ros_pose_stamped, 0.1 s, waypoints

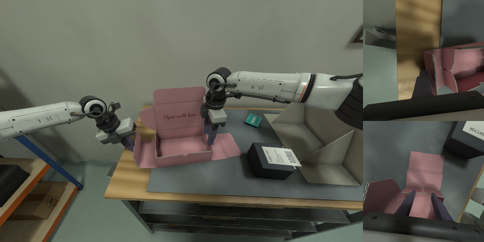R 532 -116 87, 0 -1 -100, -99 -13 0, 53. L 490 195 36, 4 -30 -95, 13 -94 30, 0. Base. Head 0 42. Camera 150 1 520, 74 0 -67, 0 -100 0
right_pose: {position: {x: 0.5317, y: -0.1159, z: 0.0873}, orientation: {x: 0.751, y: -0.660, z: 0.001, w: 0.003}}
right_gripper: {position: 0.0527}
left_pose: {position: {x: 0.4896, y: 0.1948, z: 0.0361}, orientation: {x: 0.986, y: 0.068, z: 0.008, w: 0.152}}
left_gripper: {position: 0.0000}
base: {forward: 0.0000, left: 0.0000, turn_left: 0.000}
head: {pan: -0.001, tilt: 0.734}

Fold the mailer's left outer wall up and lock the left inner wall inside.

right_pose: {position: {x: 0.5326, y: -0.1168, z: 0.0728}, orientation: {x: 0.749, y: -0.663, z: -0.001, w: -0.001}}
right_gripper: {position: 0.0519}
left_pose: {position: {x: 0.4943, y: 0.1715, z: 0.0645}, orientation: {x: 0.967, y: 0.066, z: 0.016, w: 0.244}}
base: {forward: 0.0001, left: -0.0001, turn_left: 0.000}
head: {pan: -0.008, tilt: 0.728}
